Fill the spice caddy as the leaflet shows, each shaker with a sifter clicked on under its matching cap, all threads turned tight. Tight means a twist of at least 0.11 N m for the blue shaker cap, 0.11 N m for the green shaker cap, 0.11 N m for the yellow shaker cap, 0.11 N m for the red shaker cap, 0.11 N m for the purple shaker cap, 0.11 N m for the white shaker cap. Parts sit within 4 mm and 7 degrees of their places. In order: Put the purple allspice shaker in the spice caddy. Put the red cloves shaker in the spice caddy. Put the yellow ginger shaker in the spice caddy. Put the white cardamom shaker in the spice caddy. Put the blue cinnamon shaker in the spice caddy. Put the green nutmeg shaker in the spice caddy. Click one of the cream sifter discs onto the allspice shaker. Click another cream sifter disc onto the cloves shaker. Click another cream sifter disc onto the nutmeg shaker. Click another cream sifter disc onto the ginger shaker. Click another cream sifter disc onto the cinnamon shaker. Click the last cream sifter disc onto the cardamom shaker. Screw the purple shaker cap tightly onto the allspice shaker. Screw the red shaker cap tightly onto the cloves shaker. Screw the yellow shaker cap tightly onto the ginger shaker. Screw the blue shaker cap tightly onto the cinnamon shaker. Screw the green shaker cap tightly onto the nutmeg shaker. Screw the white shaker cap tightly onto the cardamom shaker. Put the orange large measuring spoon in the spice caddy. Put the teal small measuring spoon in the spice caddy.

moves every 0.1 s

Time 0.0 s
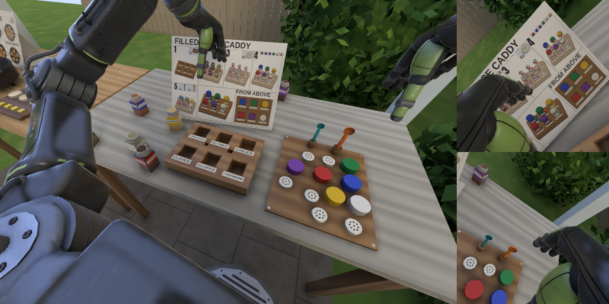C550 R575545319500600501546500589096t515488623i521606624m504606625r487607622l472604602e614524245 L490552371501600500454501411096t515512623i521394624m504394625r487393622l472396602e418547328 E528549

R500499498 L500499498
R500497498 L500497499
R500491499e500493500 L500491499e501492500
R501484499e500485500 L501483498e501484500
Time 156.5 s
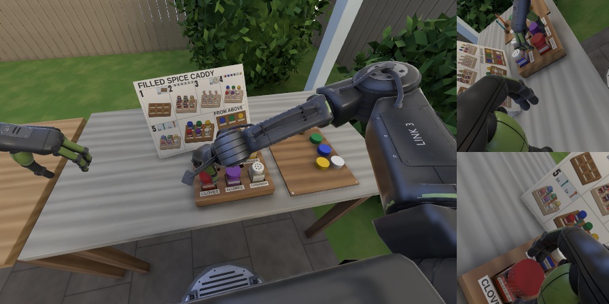C551 R483620324501600500426501568061t515509624i524585625m506584625r490541564l478540557e571547321 L401592309500600500407500464061t515491625i524415626m506415625r490460566l479461560e368558231 E489550

R500499499500456501500r500500502l501500502e515477493
R500498499500466501500
R500499499499473501500r500500502
R500498500499476500500l500499501
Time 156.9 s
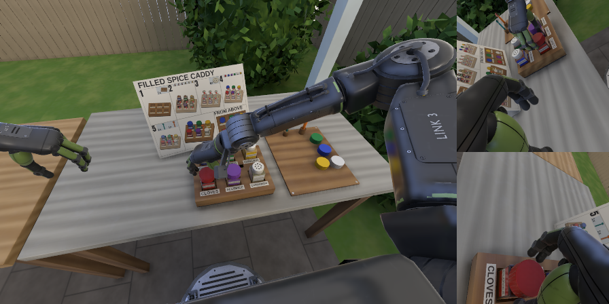C551 R482619324501600500403501524061t515509624i524585625m506584625r490541566l479540559e575538319 L401591309500600500407500464061t515491625i524415626m506415625r490460566l479461560e368558231 E489550

R501499500500477500500
R501498500500476501500e506517502
R501499499500474501500l501500500e511539504
R502500498499473500500e507547504
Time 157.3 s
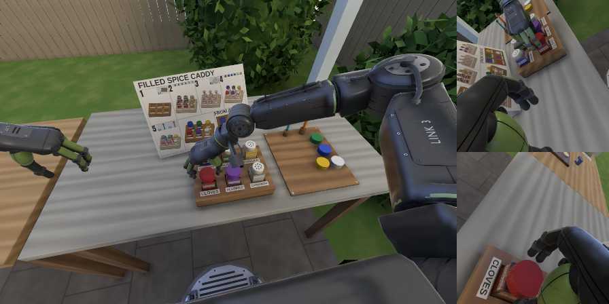C551 R482619324501600501401501488061t515509624i524585625m506584625r490541566l479539560e576544319 L401592309500600500407500464061t515491625i524415626m506415625r490460566l479461560e368558231 E489550

R501499497500471500500e501544503
R501499497500462500500e489544503
R501499498500452500500
R501499499499447500500
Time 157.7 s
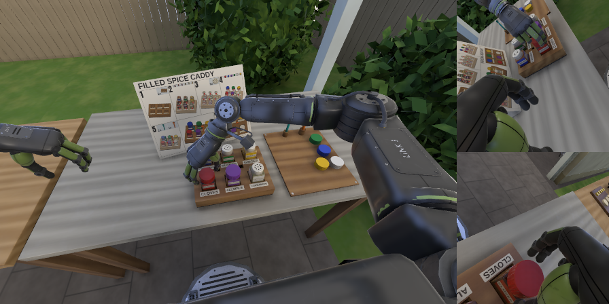C551 R482620324501600500425501434061t515509624i524585625m506584625r490541566l479539560e571561321 L401592309500600500407500464061t515491625i524415626m506415625r490460566l479461560e368558231 E489550

R501500499499446500500
R502499499500446500500e451502504
R503499499500449500500
R502498499500466500500
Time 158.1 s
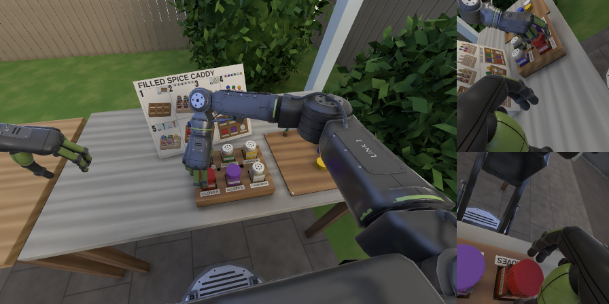C551 R483619323500600499489499401061t515509624i524585625m506584625r490541566l479539560e552564322 L401592308500600500407500464061t515491625i524415626m506415625r490460566l479461560e368558230 E489550

hold
R503499500
R503499500501500499500
Rt500505500i500495500m500495500
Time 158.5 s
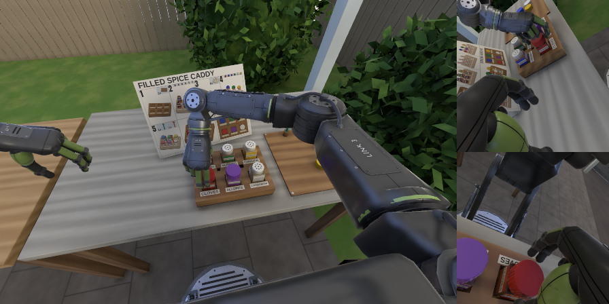C551 R483619323501600500494500400061t515509624i524584625m506584625r490541566l479539560e549563322 L402592309500600500407500464061t515491625i524415626m506415625r490460566l479461560e368558231 E489550

R501500499501500500500
R501501499i500495500m500495500
Rt500504500i500495500m500495500
Rt500504500i500495500m500495500
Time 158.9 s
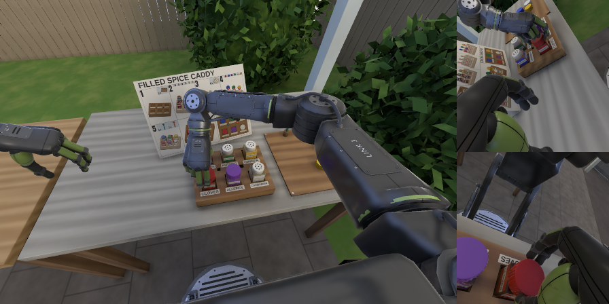C551 R483620324501600500494501400049t515515624i524578625m506578625r490541566l479539560e549563322 L401592309500600500407500464061t515491625i524415626m506415625r490460566l479461560e368558231 E489550

Rt500504500i500495500m500495500
Rt500499500i500495500m500495500
Ri500499500m500495500
R501499499500502500500t501506499i500498499m500498499r500500499
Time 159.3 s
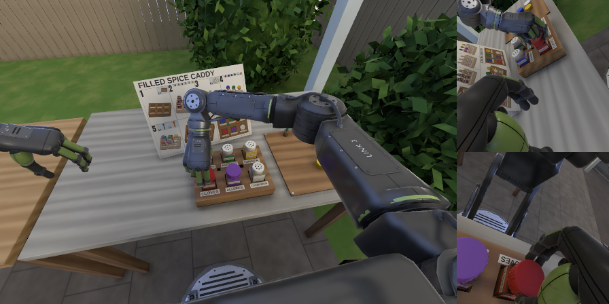C551 R483620323501600500494500400046t515514625i524575626m506573626r490541566l479539560e549563322 L401592309500600500407500464061t515491625i524415626m506415625r490460566l479461560e368558231 E489550

R501499500500514500500t501514498i499496499m500497498r500500497l500500498e509498501
R501499500500529500500t502520497i499492499m500494498
R501499499501542500500i499492499m500493498r500500497l501500497
R501499499501551501500i499490498m500491498r500500497e545498497
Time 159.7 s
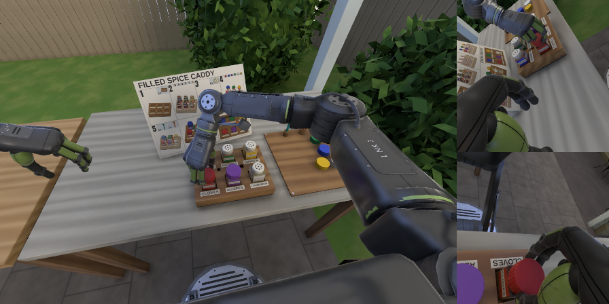C551 R483620324501600501449501414042t515517624i524575625m506574625r490541563l479539557e559563322 L402592308500600500407500464061t515491625i524415626m506415625r490460566l479461560e368558230 E489550

R501500499501554501500l501501497
R501500499501553500500r500500497e541486493
R500499499500546501500t501518497i499491499l500500498e527475495
R500499499500537501500r500501497l500500498e513462497
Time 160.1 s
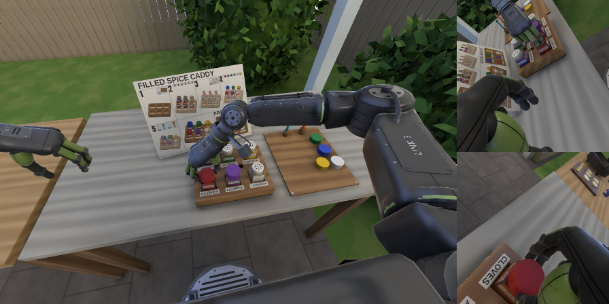C551 R482620324501600501405501469042t514517624i524574625m506573625r490540560l479540554e575557320 L401592309500600500407500464061t515491625i524415626m506415625r490460566l479461560e367558231 E489550

R501500500501533500500e501453498 Le500502502
R501500500501531500500t502518497r500501497l500501498
R501500499500529500500
R501500499500527500500
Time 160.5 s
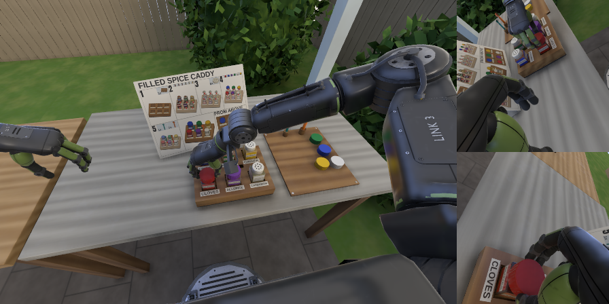C551 R483620324501600501401501513042t514517624i524574625m506573625r490541557l478541552e575540319 L401592309500600500407500464061t515491625i524415626m506415625r490460566l479461560e368558231 E489550

R501500499500527501500t503518497r500501499l500501499
R501500499500529500500
R501500500500536500500
R501500500501542500500
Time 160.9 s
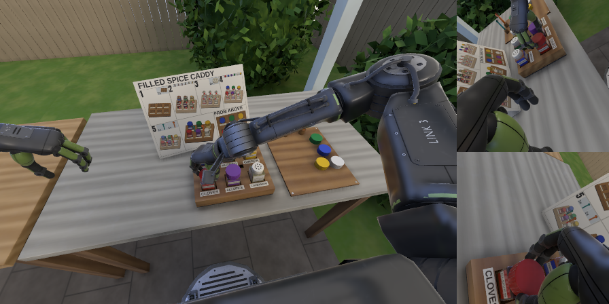C551 R483620324501600500417501556042t514517624i524574625m506573625r490542556l478541551e575543320 L401592309500600500407500464061t515491625i524415626m506415625r490460566l479461560e368558231 E489550

R501500500501548500500
R500500500501553500500e460514509
R500499500501555500500
R501499500501555500500
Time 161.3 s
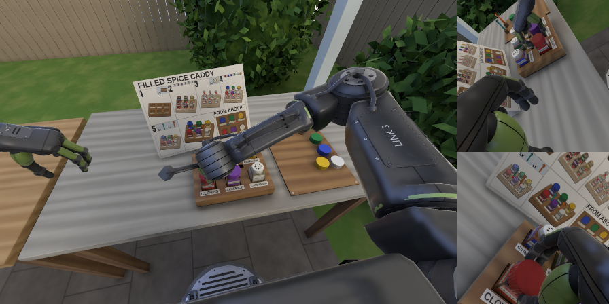C551 R483620324500600500479500598042t511517624i524573625m506573625r490542556l478541551e561550323 L401592309500600500407500464061t515491625i524415626m506415625r490460566l479461560e368558231 E489550

R501499500501547499500t507518497r500501499e456512501
R501499499501535499500
R501499499500521500500t512518497
Rt515518497
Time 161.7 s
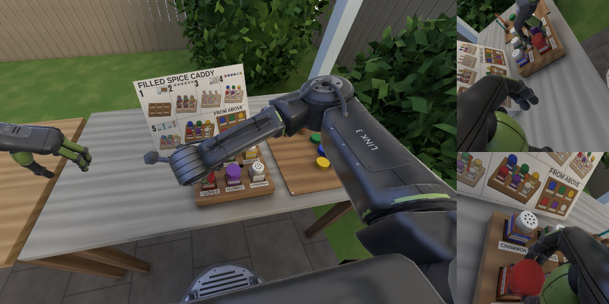C551 R483620324500600501521499598040t507518624i525573626m506573625r490543556l478541551e548554323 L401591309500600500407500464061t515491625i524415626m506415625r490460566l479461560e368558231 E489550

Rt517518497
R500499499500502499500
Rt517518497i497491498
hold
